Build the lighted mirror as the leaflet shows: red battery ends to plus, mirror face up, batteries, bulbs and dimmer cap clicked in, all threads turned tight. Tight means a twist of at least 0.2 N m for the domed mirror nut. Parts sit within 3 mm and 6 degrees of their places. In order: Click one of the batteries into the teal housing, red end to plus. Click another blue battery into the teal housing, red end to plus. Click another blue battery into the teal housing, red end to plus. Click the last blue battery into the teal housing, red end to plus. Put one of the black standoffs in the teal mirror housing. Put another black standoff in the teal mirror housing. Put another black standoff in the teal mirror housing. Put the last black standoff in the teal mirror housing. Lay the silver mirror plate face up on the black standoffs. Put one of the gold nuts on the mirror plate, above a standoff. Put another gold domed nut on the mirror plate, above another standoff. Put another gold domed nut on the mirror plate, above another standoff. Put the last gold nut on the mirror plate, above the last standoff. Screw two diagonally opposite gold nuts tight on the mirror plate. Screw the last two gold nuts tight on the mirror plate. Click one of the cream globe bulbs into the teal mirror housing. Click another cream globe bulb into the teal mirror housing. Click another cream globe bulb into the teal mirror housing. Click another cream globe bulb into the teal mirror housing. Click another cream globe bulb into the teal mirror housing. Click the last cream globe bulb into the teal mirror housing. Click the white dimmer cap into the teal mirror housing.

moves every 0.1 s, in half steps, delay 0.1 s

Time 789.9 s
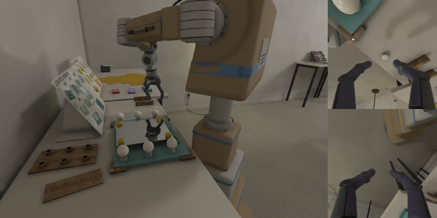C523 R568564539500600500420500441031t500476646i500524647e614478558 L487586488508598519406501533048t500532646i500468646e472500427

L502528516502486502500
L498514502
L497504496
hold
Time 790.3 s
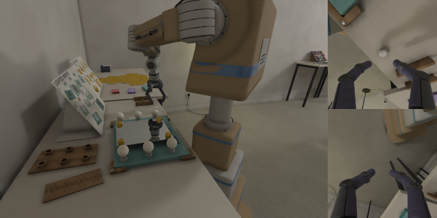C523 R568564539500600500420500440031t500476646i500524647e614478558 L488591493505598520403500525048t500532646i500468646e475503429

L499498496
Lt500496500i500504500
hold
Lt500496500i500504500
Li500504500
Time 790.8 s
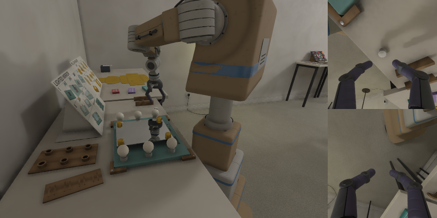C523 R568564539500600500420500441031t500476646i500524647e614478558 L487591493505598520403500525041t500529646i500471646e475503429

Lt500489497i500516496
Lt500496499i500505499
L499498496t500489498i500515496
L499508496500498500500t500505502i500493502
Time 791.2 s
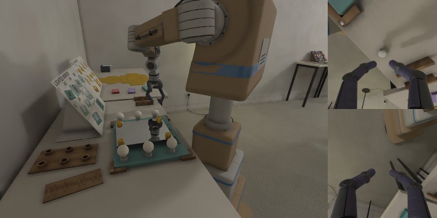C523 R568564539500600500420500441031t500476646i500524647e614478558 L487591493505598520403500525025t500522644i500481644e475503429

L499520496
L499534496
L499544496
L500538498
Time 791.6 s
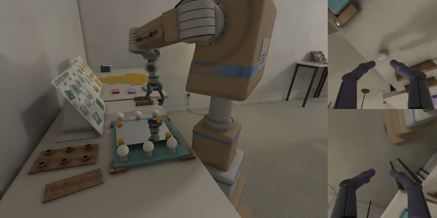C523 R568564539500600500420500441031t500476646i500524647e614478558 L487597493505598520403500524034t500526646i500475646e477507429

L502526498
L501512496
hold
hold
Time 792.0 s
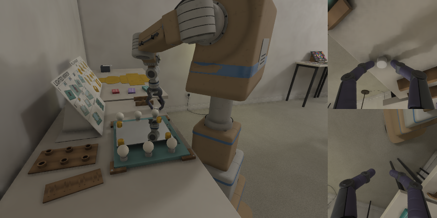C523 R568564539500600500420500441031t500476646i500524647e614478558 L487602493505598520403500524036t500527646i500475646e478510430

hold
hold
hold
L499496496
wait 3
Lt500495500i500504500
hold
